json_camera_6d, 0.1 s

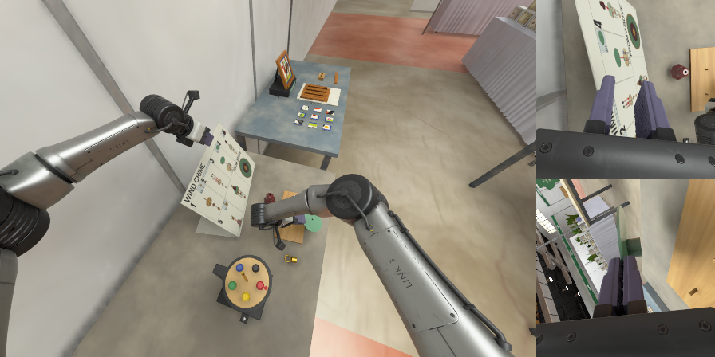R 128 157 696, 89 16 43, -45 45 77, 2. L -213 -135 602, 25 12 96, 89 37 -28, 25. Base. Camera 749, 0 -61 -79
{"right": {"position": [0.128, 0.157, 0.696], "rotation": [0.069, 0.876, -0.477, -0.454, 0.453, 0.767], "gripper": 0.002}, "left": {"position": [-0.213, -0.135, 0.602], "rotation": [0.386, -0.922, 0.018, 0.887, 0.366, -0.281], "gripper": 0.025}, "base": [0.000, 0.000, 0.000]}

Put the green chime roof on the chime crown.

{"right": {"position": [0.116, 0.148, 0.663], "rotation": [-0.093, 0.866, -0.491, -0.471, 0.396, 0.788], "gripper": 0.000}, "left": {"position": [-0.213, -0.136, 0.602], "rotation": [0.386, -0.922, 0.018, 0.887, 0.366, -0.280], "gripper": 0.025}, "base": [0.000, 0.000, 0.000]}
